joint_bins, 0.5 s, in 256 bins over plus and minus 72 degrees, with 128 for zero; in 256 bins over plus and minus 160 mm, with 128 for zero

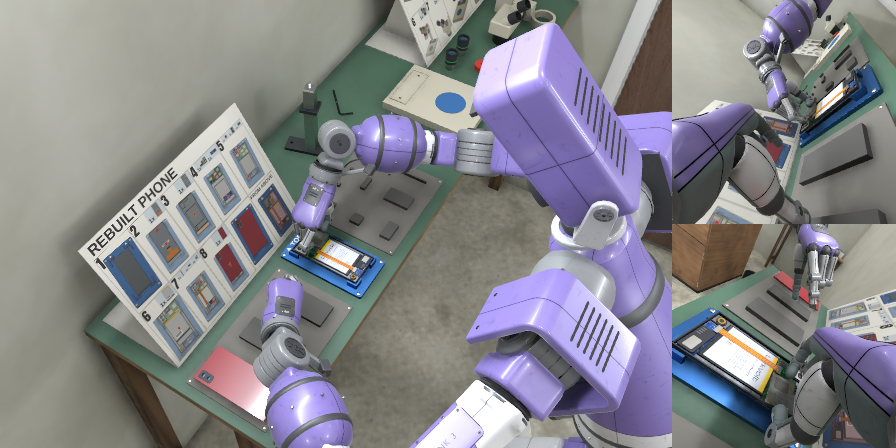R joints 85 15 -50 68 80 -79 -55, 561 10 19, 0 3 -100, -3 100 3, 23, tips 17 20 107, 17 71 108, 6 44 68, -10 41 61. L joints 60 69 -47 109 112 -25 -68, 520 194 58, 47 -27 -84, -31 84 -44, 55, tips 15 1 125, 15 -94 126, 6 -44 74, -10 -40 66. Torso joints 408. Base. Camera 87 708 1159, 32 -52 -79, -85 -53 0

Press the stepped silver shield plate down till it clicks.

129 128 128 128 128 127 129 67 128 128 127 127 130 127 128 128 132 128 127 131 128 128 128 128 128 128 128 147 128 128 128 128 128 128 128 128 128 128 128 128 128 128 128 128
